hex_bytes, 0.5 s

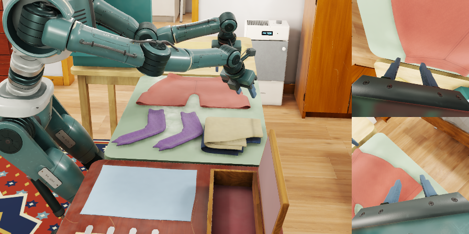R 244 623 1506, 38 79 48, 79 -1 -62, 50. L 191 614 1731, 2 95 31, -100 0 7, 51. Base. Camera 1414, 0 43 90, 100 0 0

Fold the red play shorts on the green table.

7E27FF8278008008008C98097F584D800800800883800800800
